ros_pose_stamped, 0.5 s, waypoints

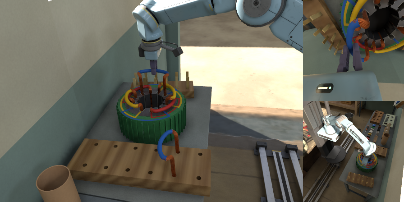R 678 -320 179, 1 -8 -100, 0 100 -8, 10. Base. Camera 475 436 561, 24 -80 -55, -97 -23 -8
pose: {position: {x: 0.6777, y: -0.3197, z: 0.1794}, orientation: {x: 0.000, y: 0.999, z: -0.041, w: 0.005}}
gripper: {position: 0.0099}
base: {forward: 0.0000, left: 0.0000, turn_left: 0.000}

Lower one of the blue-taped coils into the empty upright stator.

pose: {position: {x: 0.6777, y: -0.3198, z: 0.1453}, orientation: {x: 0.000, y: 0.999, z: -0.041, w: 0.005}}
gripper: {position: 0.0000}
base: {forward: 0.0000, left: 0.0002, turn_left: 0.000}
